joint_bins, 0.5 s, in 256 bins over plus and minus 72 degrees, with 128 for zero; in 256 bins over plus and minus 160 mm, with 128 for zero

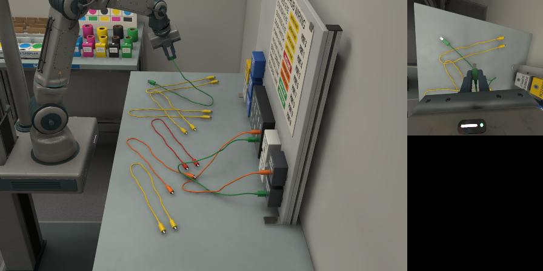R joints -23 13 22 102 -7 46 -55, 458 350 179, 26 23 -94, 94 18 30, 13. Torso joints 444. Base. Camera 494 -1257 968, 5 81 -59, 100 -3 4

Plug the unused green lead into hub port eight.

110 129 105 137 72 135 208 1 128 128 128 128
